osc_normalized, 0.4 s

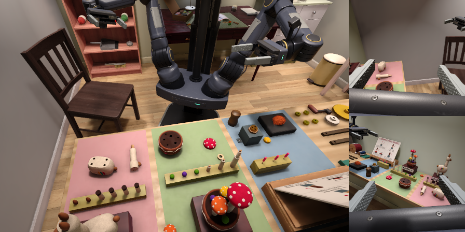R 301 -339 318, 59 80 -7, 79 -55 27, 110. L 388 199 316, 38 -92 -7, -92 -37 -13, 110. Base. Camera 978 139 591, -66 -19 -73, -29 96 2

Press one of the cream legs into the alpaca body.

[0.017, -0.010, -0.008, 0.000, 0.000, 0.000, -1.00, 0.015, -0.010, -0.004, 0.000, 0.000, 0.000, -1.00, 0.453, -0.186, 0.298]
